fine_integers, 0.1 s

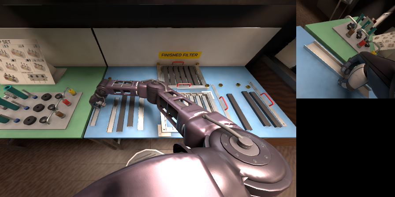R 517 161 22, 0 0 -100, 34 94 0, 16, tips 12 25 104, 20 53 105, 5 54 105, -8 34 55, -18 33 50. Base. Head -20 56. Camera 118 -25 574, 53 -19 -83, -34 -94 0
51661,16065,2243,5410,30938,37,1600,1231,2474,10419,1963,5301,10506,541,5366,10516,-807,3390,5537,-1806,3282,4992,0,0,0,-3493,9759

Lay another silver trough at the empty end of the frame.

51618,16054,1492,5418,30930,43,1600,1217,2482,10420,1963,5322,10512,538,5410,10474,-810,3447,5554,-1800,3282,5053,1,12,-1,-3467,9749
